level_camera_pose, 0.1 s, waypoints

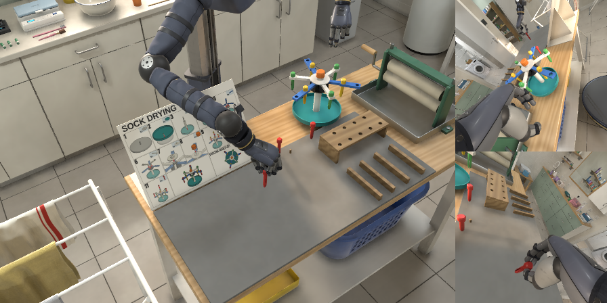R 67 973 887, -1 100 0, 99 1 -11, 11, tips 15 32 124, 23 58 125, 6 58 125, -10 41 57, -22 41 52. L 376 922 1524, 0 100 0, 22 0 98, 35, tips 15 -22 124, 23 -72 125, 6 -72 125, -10 -40 66, -21 -39 60. Base. Camera 1984, -4 71 71, 100 5 0
R517743472499600500599501489011t500500500i500500500m500500500r500500500l500500500 L594731631500600500522500598035t500500500i500500500m500500500r500500500l500500500 B500500500

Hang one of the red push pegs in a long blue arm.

R540737488500600500599500512000t501509497i499494498m500497499r499501499 L594731631499600500522500598035t499499500
